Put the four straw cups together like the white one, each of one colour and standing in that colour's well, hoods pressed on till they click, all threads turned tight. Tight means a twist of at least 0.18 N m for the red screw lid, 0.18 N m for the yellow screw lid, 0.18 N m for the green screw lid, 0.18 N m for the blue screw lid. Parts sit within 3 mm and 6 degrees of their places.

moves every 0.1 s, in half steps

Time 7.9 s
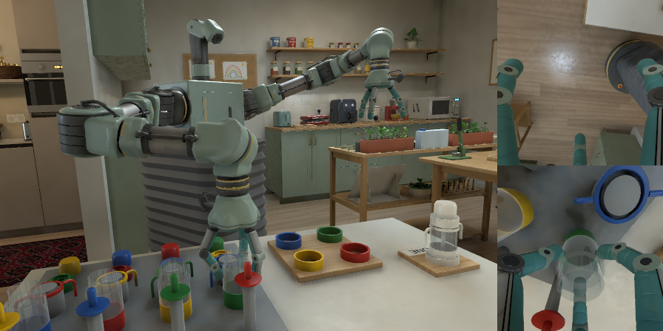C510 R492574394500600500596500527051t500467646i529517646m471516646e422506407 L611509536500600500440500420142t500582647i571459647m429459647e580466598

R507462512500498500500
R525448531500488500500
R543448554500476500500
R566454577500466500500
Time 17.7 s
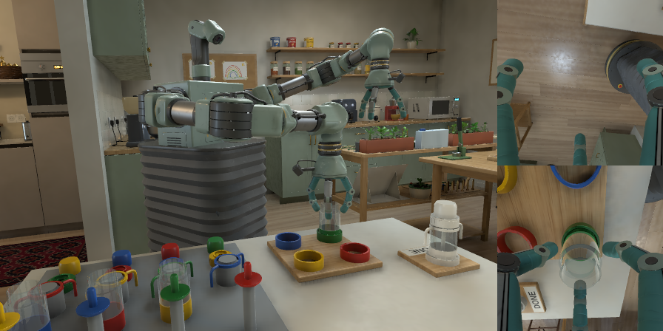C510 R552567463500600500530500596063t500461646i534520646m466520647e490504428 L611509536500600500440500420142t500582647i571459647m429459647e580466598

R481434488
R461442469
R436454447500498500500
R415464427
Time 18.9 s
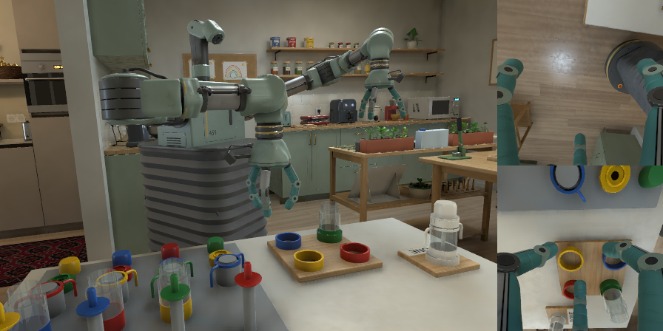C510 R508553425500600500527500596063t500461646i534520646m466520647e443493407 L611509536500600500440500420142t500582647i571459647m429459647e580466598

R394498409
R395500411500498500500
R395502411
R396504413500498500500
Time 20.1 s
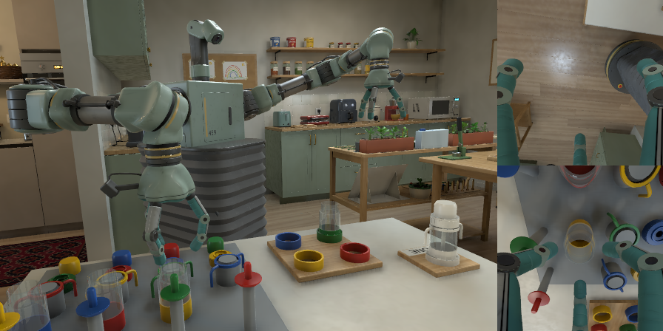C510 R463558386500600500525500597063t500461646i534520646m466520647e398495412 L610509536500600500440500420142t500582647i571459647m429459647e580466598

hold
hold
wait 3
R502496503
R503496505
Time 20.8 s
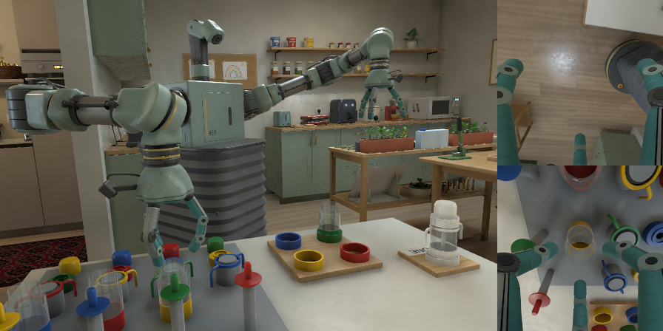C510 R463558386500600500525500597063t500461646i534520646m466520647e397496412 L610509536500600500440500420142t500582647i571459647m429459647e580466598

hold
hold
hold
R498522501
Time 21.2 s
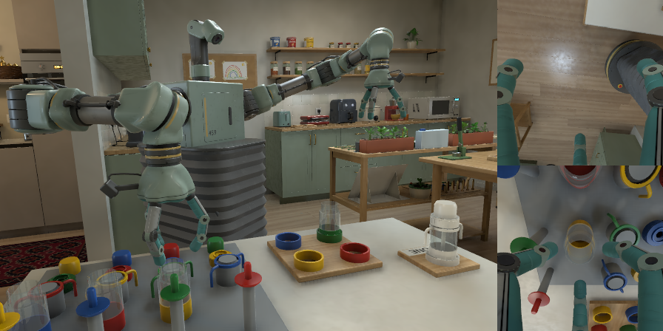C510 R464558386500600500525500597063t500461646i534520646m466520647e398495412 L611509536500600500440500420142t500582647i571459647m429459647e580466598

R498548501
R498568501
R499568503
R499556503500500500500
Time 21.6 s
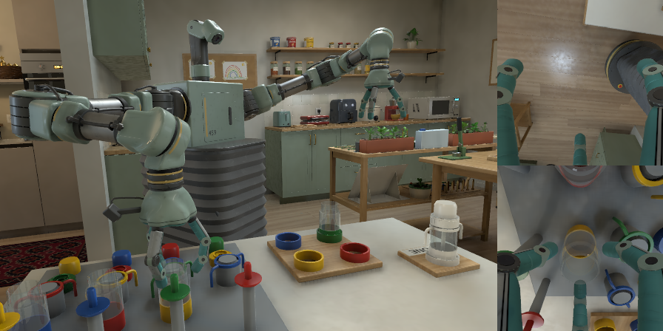C510 R464570386500600500524500597063t500461646i534520646m466520647e398498412 L611509536500600500440500420142t500582647i571459647m429459647e580466598

R498542504
R499522503
hold
hold
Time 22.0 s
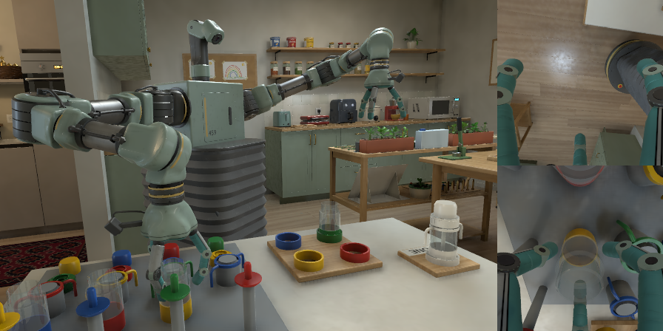C510 R464574386500600500524500597063t500461646i534520646m466520647e399500411 L610509536500600500440500420142t500582647i571459647m429459647e580466598

hold
Rt500504500i497498500m503498500
R498496501t500511500i490494500m510494500
Rt500503499i495498499m505497499
Rt500502500i498499500m502499500
Rt500504499i496498499m504498499
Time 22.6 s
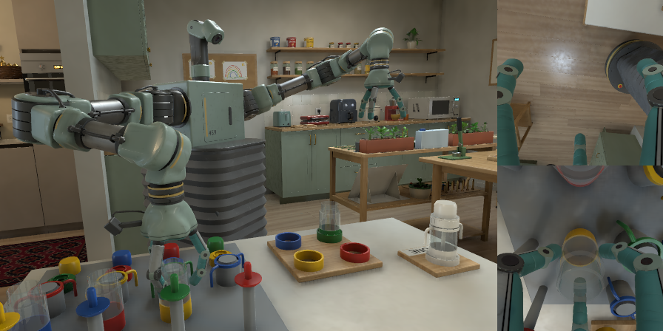C510 R464574386500600500524500597053t500465646i530517647m470517647e399500411 L611509536500600500440500420142t500582647i571459647m429459647e580466598

Rt500509498i491495497m509495497
Rt500511497i487492495m514492495
hold
Ri487493496
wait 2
R500478504
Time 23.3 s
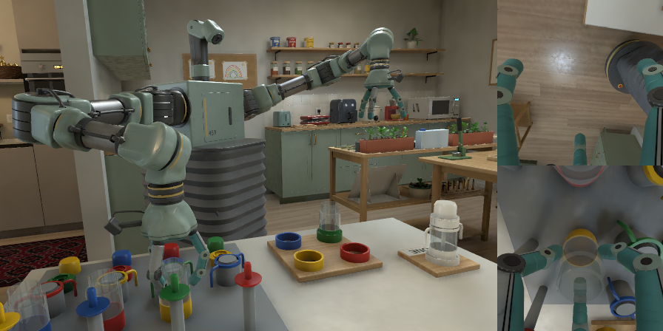C510 R464574386500600500524500597050t500467646i529516646m471517646e399500411 L611509536500600500440500420142t500582647i571459647m429459647e580466598

R503458505e505484497
R516434511
R533424520
R559428537
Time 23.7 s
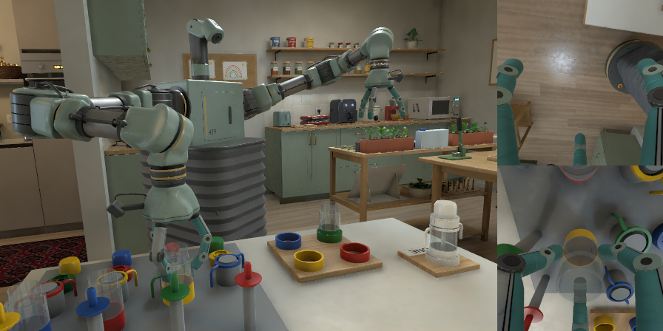C510 R466565388500600500524500597050t500467646i529516646m471517646e400497411 L610509536500600500440500420142t500582647i571459647m429459647e580466598

R580436550
R595452560
R602466563e593484480
R604482567
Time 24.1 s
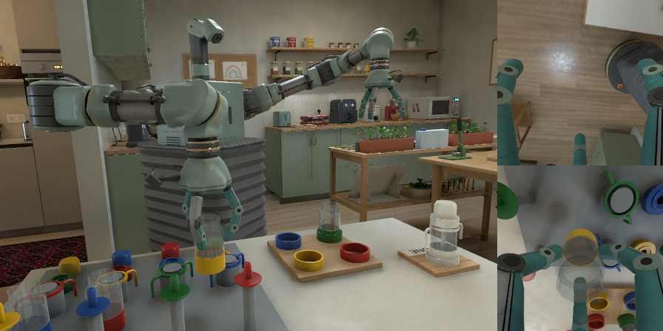C510 R482556397500600500524500597050t500467646i529516646m471517646e412494408 L611509536500600500440500420142t500582647i571459647m429459647e580466598

R606490566
R607498567
R607502567
R606510566
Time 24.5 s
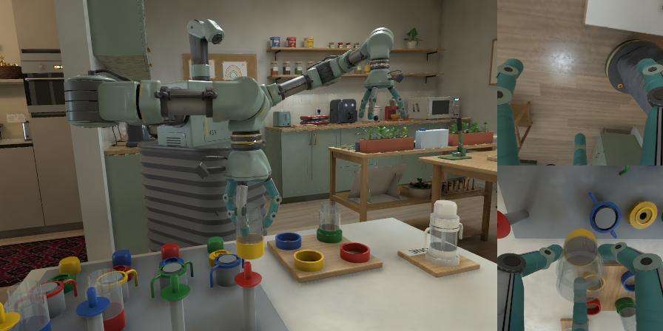C510 R501556408500600500524500597050t500467646i529516646m471517646e430493406 L611509536500600500440500420142t500582647i571459647m429459647e580466598

R604514567
R602518563
R596522562
R584522553
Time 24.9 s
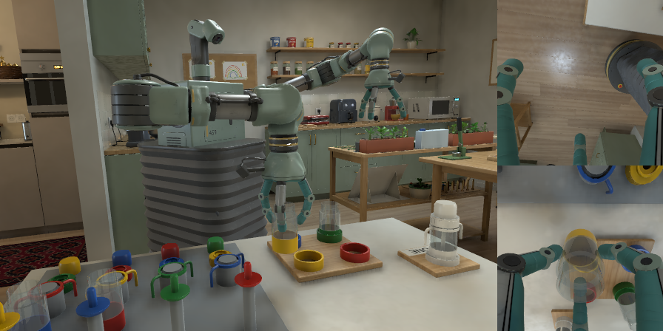C510 R519559419500600500525500597050t500467646i529516646m471517646e450496408 L611509536500600500440500420142t500582647i571459647m429459647e580466598

R570522545
R551518532
R536516523
R519508512
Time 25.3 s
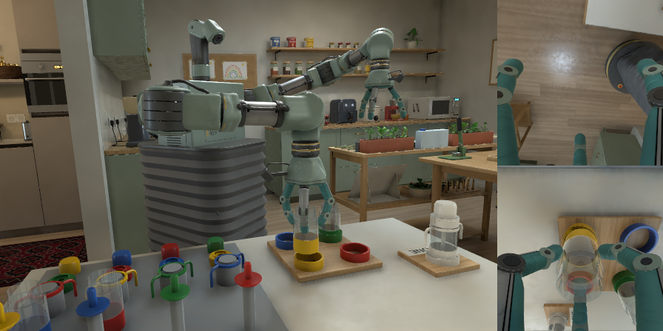C510 R530563426500600500524500597050t500467646i529516646m471517646e461499411 L611509536500600500440500420142t500582647i571459647m429459647e580466598

R506504506
hold
hold
hold
hold
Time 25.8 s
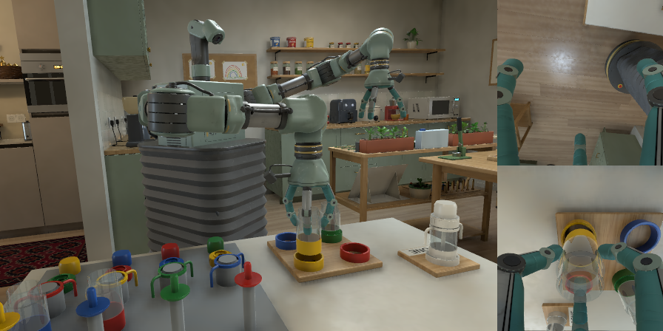C510 R531564427500600500524500597050t500467646i529516646m471517646e462499412 L611509536500600500440500420142t500582647i571459647m429459647e580466598

hold
R496496500
R495496499
hold
hold
R498498501
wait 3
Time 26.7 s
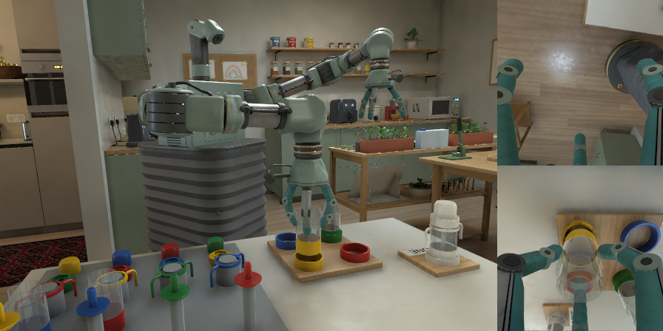C510 R531564426500600500524500597050t500467646i529516646m471517646e462499412 L611509536500600500440500420142t500582647i571459647m429459647e580466598

R497500499
R496502498
R497504495
R498506497
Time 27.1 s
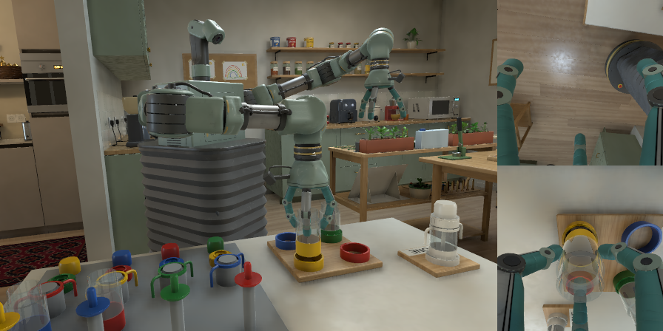C510 R531565426500600500524500597050t500467646i529516646m471517646e462500412 L611509536500600500440500420142t500582647i571459647m429459647e580466598

R499508498
R498510501
R498510501
R498510501
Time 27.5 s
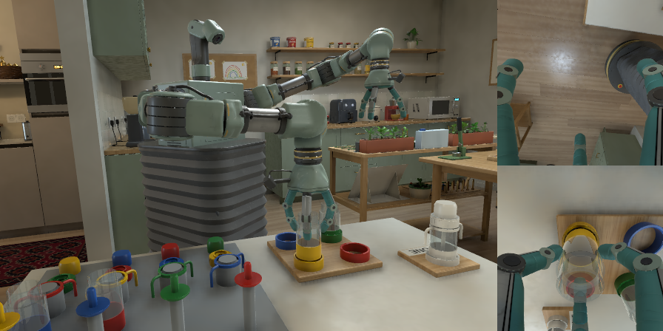C510 R531567426500600500524500597050t500467646i529516646m471517646e462501412 L611509536500600500440500420142t500582647i571459647m429459647e580466598

R498510501
R496510500
R496510500
R496510500
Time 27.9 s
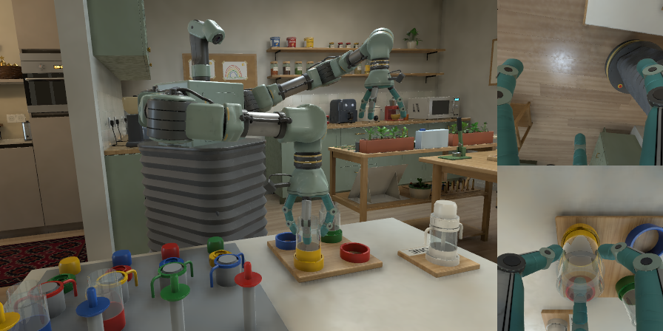C510 R531569426500600500524500597050t500467646i529516646m471517646e462502412 L611509536500600500440500420142t500582647i571459647m429459647e580466598

R498510501
R498510501
R498510501i488494497
R498512501
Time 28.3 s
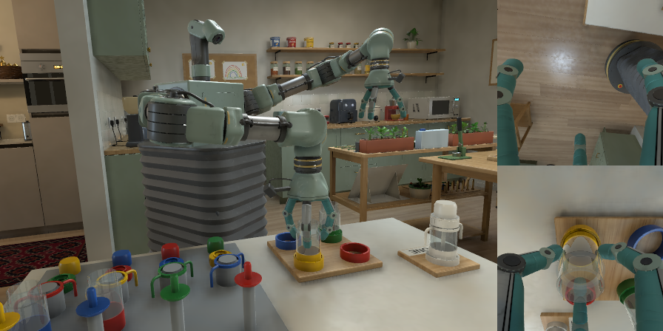C510 R531572426500600500524500597050t500467646i529517646m471517646e462504412 L611509536500600500440500420142t500582647i571459647m429459647e580466598

R498512501
R498508501
R498496501
hold
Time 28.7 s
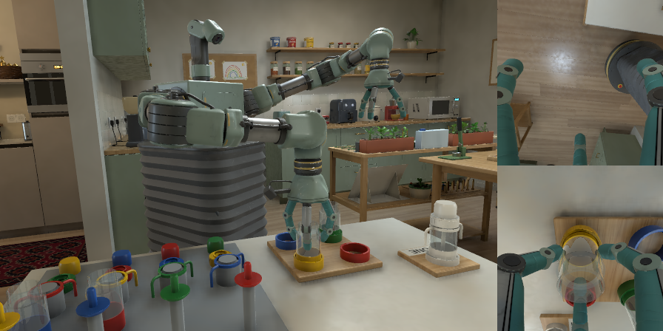C510 R531572426500600500524500597050t500468646i529517646m471517646e462505412 L611509537500600500440500420142t500582647i571459647m429459647e580466598

hold
hold
hold
R496498500
Rt500508498i490495497m510494497
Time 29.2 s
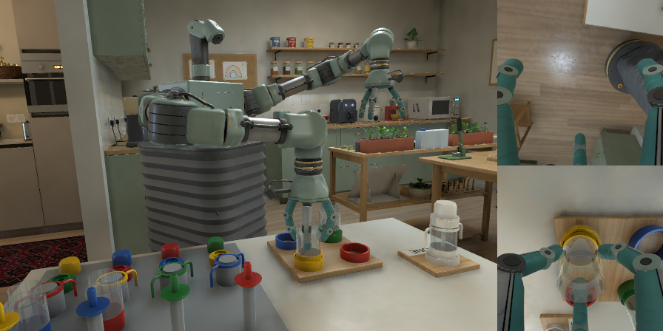C510 R531572426500600500524500597050t500468646i529517646m471517646e462504412 L611509536500600500440500420142t500582647i571459647m429459647e580466598

Rt500503499i496498499m504498499
Rt500499500i501500500m499500500
R498498501t500498500i502501500m499501500
Rt500497500i503501500m498501500
Rt500496500i503502500m497502500
Rt500496500i503502500m496502500
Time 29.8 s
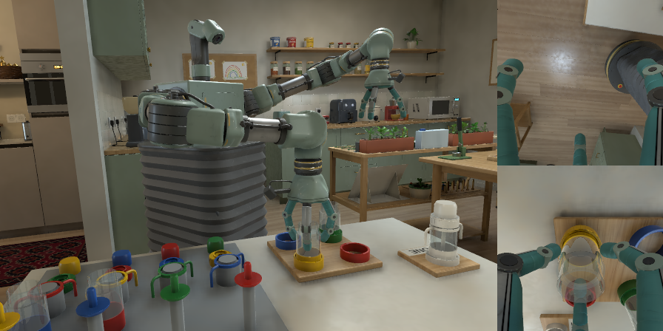C510 R531572426500600500524500597057t500464646i532518646m468518646e462504412 L611509536500600500440500420142t500582647i571459647m429459647e580466598

Rt500497500
Rt500498500
hold
R498494501
R498480501
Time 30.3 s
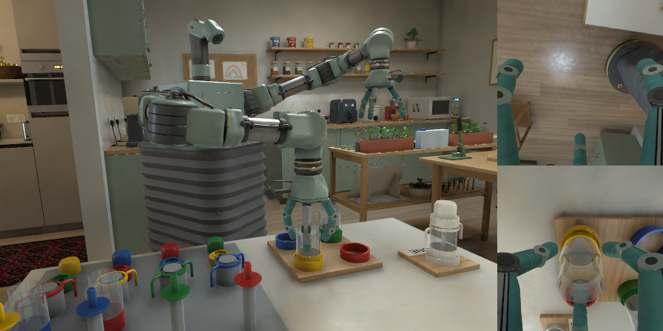C510 R531572426500600500524500597063t500460646i534520646m465520646e462504412 L611509536500600500440500420142t500582647i571459647m429459647e580466598

R498464501
R496444500
R492436498
R476436491500506500500
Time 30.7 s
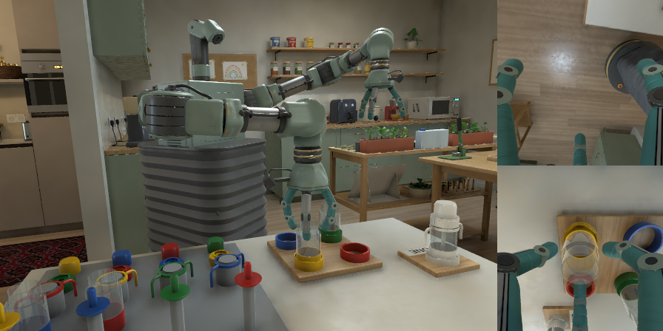C510 R531565426500600500524500597063t500460646i534520646m465520646e461500411 L611509536500600500440500420142t500582647i571459647m429459647e580466598

R456446480500512500500
R427458466500522500500
R406464453500530500500
R390474446500536500500
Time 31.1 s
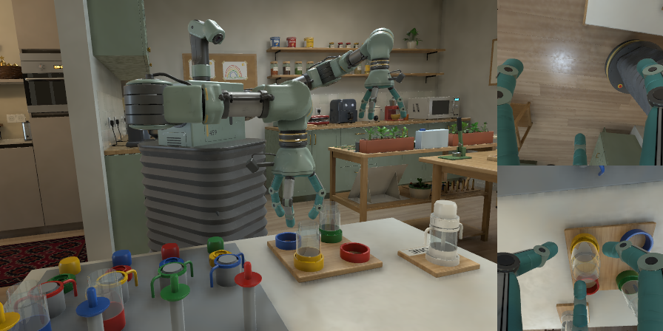C510 R520557420500600500535500594063t500460646i534520646m465520646e450495408 L611509536500600500440500420142t500582647i571459647m429459647e580466598

R385478442500538500500
R383484443501536502500
R384486445501536502500
R384490445501536502500
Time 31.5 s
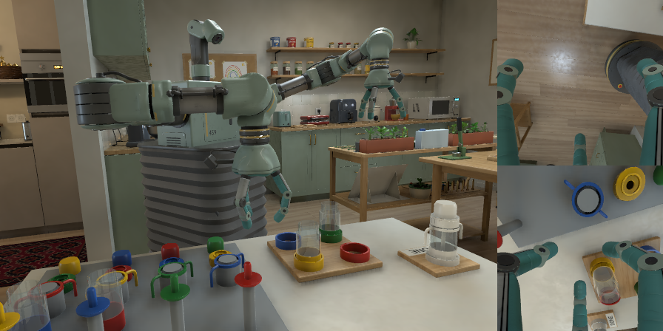C510 R500554410500600500555500583063t500460646i534520646m465520646e429495406 L611509536500600500440500420142t500582647i571459647m429459647e580466598

R384494445500538500500
R384496445500538500500
R384498445500538500500
R384500445500538500500
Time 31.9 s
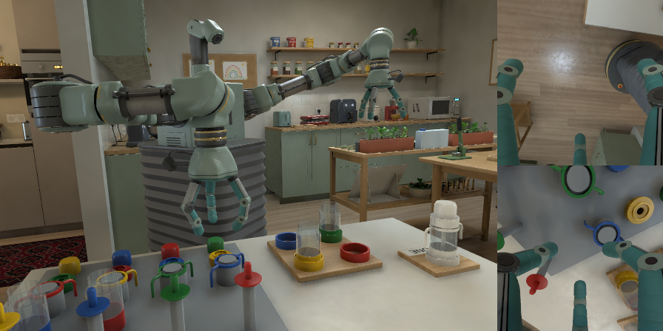C510 R480553400501600500573499568063t500460646i534520646m465520646e409495408 L611509536500600500440500420142t500582647i571459647m429459647e580466598

R383502443498538501500
R383502443498538501500
R386504444498538501500
R388506447500536500500
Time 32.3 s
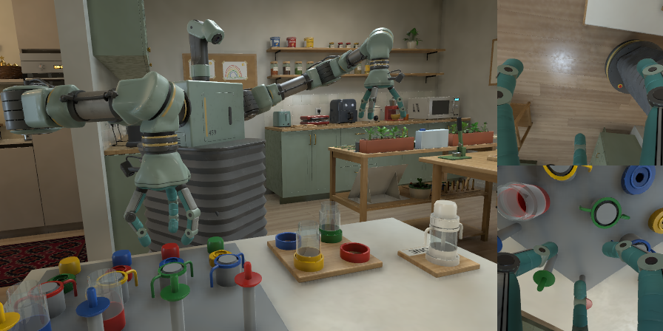C510 R459554390501600500587500549063t500460646i534520646m465520646e392496414 L610509536500600500440500420142t500582647i571459647m429459647e580466598

R391510448501534502500
R401512454501530502500
R417514461498526501500
R437514472498518501500
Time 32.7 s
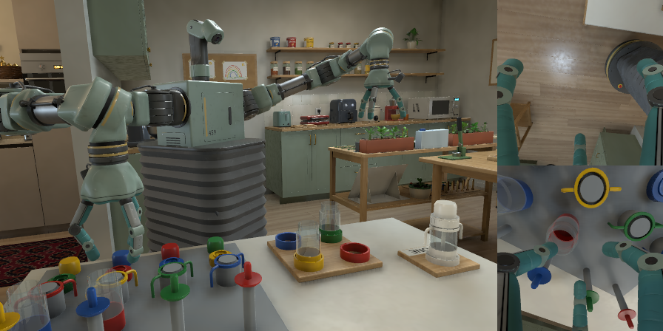C510 R441556381500600500595500532063t500460646i534520646m465520646e382496420 L610509536500600500440500420142t500582647i571459647m429459647e580466598

R457512481
R476506491
hold
R498498501500500500500
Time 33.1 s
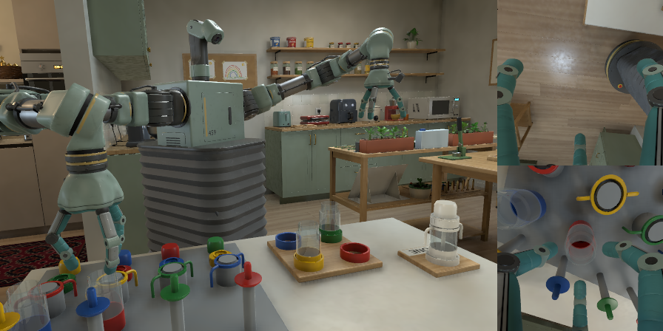C510 R436558378500600500596500528063t500460646i534520646m465520646e379496421 L610509536500600500440500420142t500582647i571459647m429459647e580466598

R499496503
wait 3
R502496503
R503496505
hold
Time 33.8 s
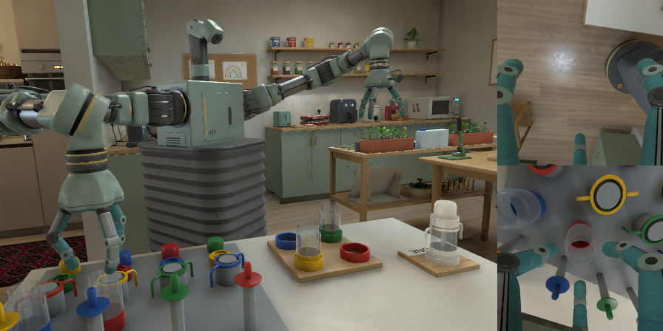C510 R436558378500600500596500528063t500460646i534520646m465520646e380496421 L610509536500600500440500420142t500582647i571459647m429459647e580466598

hold
hold
R499522503
R499546503
R499566503
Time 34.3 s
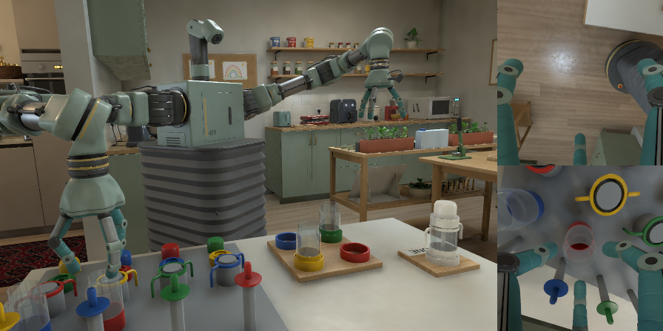C510 R436562378500600500596500528063t500460646i534520646m465520646e380497421 L610509536500600500440500420142t500582647i571459647m429459647e580466598

R499566503
R499556503
R498542504
R498522501
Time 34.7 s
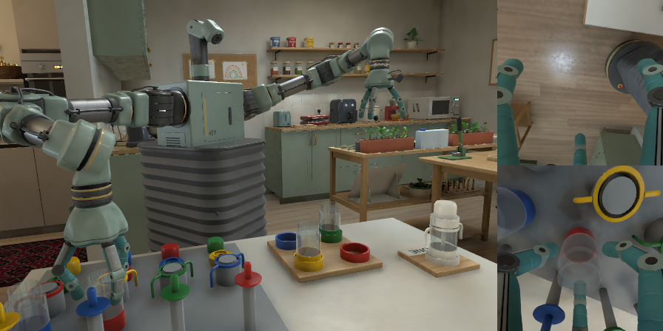C510 R436573378500600500596500528063t500460646i534520646m465520646e381498420 L610509536500600500440500420142t500582647i571459647m429459647e580466598

hold
hold
hold
Rt500504500i497498500m503498500
Rt500512500i490494500m510494500
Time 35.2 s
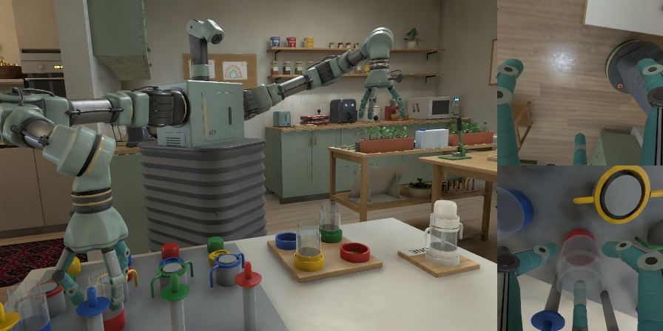C510 R436574378500600500596500528062t500461646i534519646m466520646e381498420 L610509536500600500440500420142t500582647i571459647m429459647e580466598

Rt500508500i493496500m507496500
Rt500502499i496498499m504498499
Rt500505498i492495497m508496497
Rt500508497i488493495m512493496
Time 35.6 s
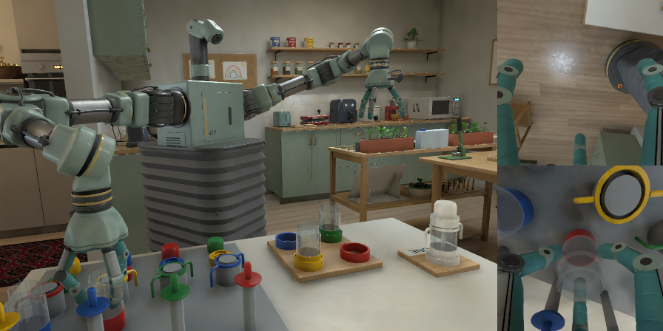C510 R436574378500600500596500528051t500467646i529517646m471517646e381498420 L610509536500600500440500420142t500582647i571459647m429459647e580466598

Rm511494496
hold
Ri490494497
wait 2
R502478503
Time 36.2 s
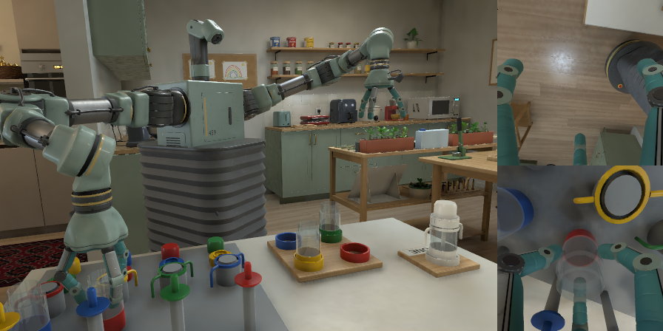C510 R436574378500600500596500528051t500467646i529516646m471516646e381498420 L610509536500600500440500420142t500582647i571459647m429459647e580466598

R507456508
R524432514500496500500
R544422523500490500500
R569420534500484500500
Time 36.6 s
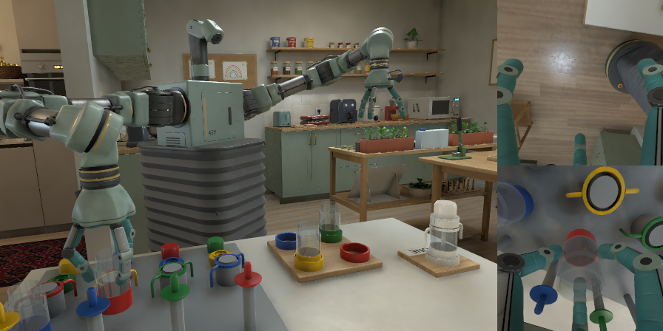C510 R441563381500600500595500531051t500467646i529516646m471516646e381497420 L610509536500600500440500420142t500582647i571459647m429459647e580466598

R587424542500480500500
R600432548500478500500e563488465 Le501502495
R605438550500478500500
R609444552500480500500
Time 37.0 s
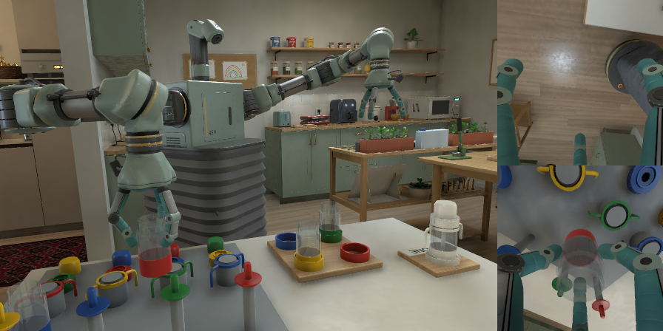C510 R458552388500600500590500543051t500467646i529516646m471516646e391495415 L611509536500600500440500420142t500582647i571459647m429459647e580467598

R610450554500480500500
R613456554500478500500m509494497
R613460554500478500500
R615466553500478500500
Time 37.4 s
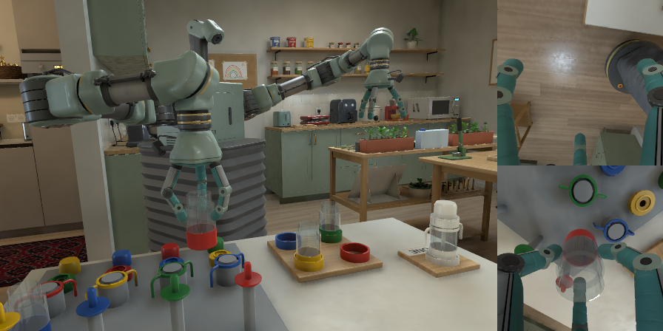C510 R478545398499600500584501554051t500467646i529516646m471516646e407492409 L611509536500600500440500420142t500582647i571459647m429459647e580467598

R615468553500480500500
R616472555501480497500
R616476555501478497500
R616482555501478497500
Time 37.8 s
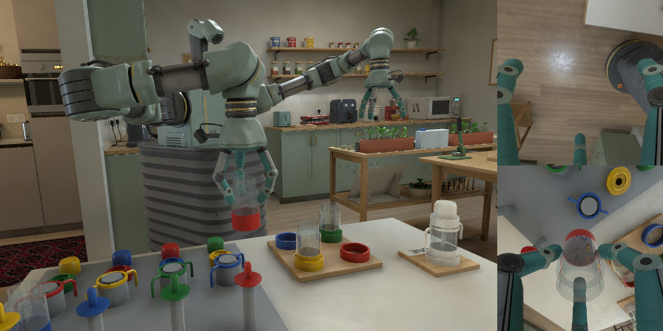C510 R499540407500600500576500565051t500467646i529516646m471516646e426490406 L611509536500600500440500420142t500582647i571459647m429459647e580467598

R616484555500478500500
R616488555500480500500
R617492554500478500500
R617500554499478498500
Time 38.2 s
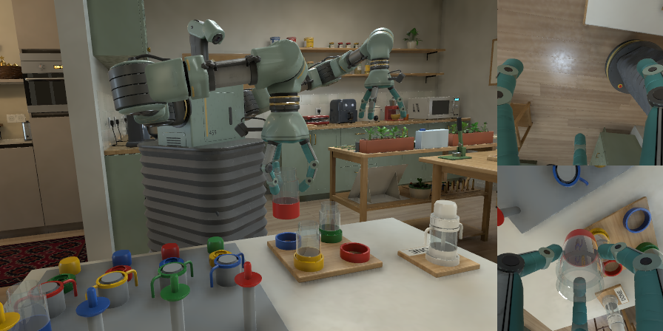C510 R520539416499600500567500574051t500467646i529516646m471516646e448488408 L611509536500600500440500420142t500582647i571459647m429459647e580466598

R616506555499478498500
R614514556499480498500
R613520554499480498500
R608532550499480498500
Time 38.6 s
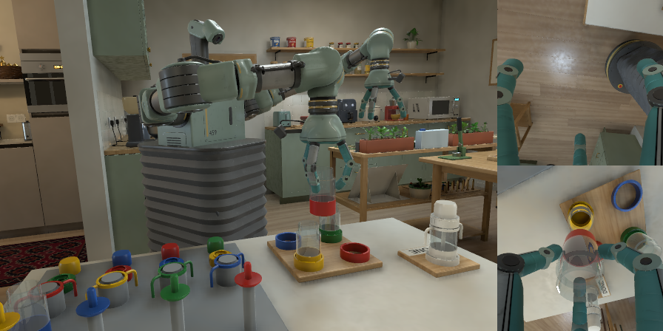C510 R541542426500600500557500582051t500467646i529516646m471516646e469488415 L611509536500600500440500420142t500582647i571459647m429459647e580466598

R599544546500480500500
R583558539500480500500
R569566534499482498500
R549572525501484497500
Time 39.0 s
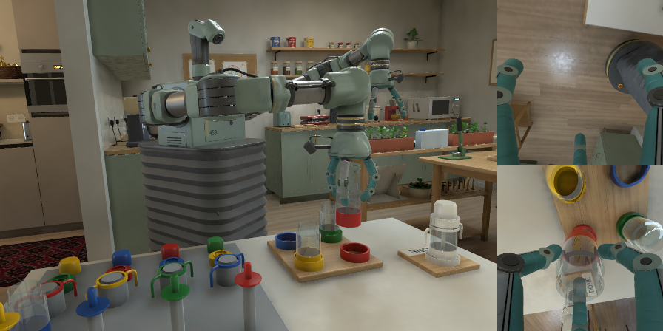C510 R556552433499600500547501588051t500467646i529516646m471516646e485493424 L611509537500600500440500420142t500582647i571459647m429459647e580466598

R532570516501488497500
R516560507i490493496
R506546503
R501526502
